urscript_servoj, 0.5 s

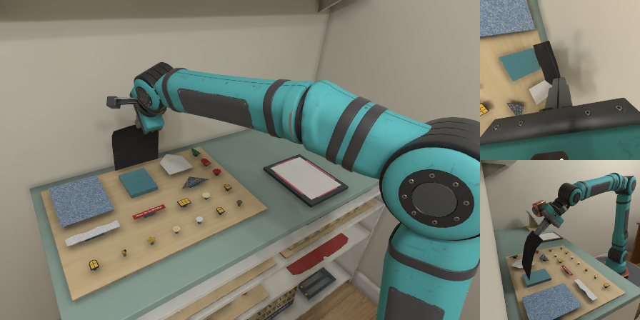R joints 9 7 93 -16 37 113, 864 -158 1014, 65 -27 -71, 66 -27 70, 0. Camera 247 365 1417, 40 -73 -55, -85 -52 8
servoj([0.1495, 0.1152, 1.6265, -0.2801, 0.6494, 1.9646])
rq_move(254)

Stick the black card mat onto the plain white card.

servoj([0.3223, 0.0017, 1.7506, -0.0831, 0.6070, 1.6851])
rq_move(255)
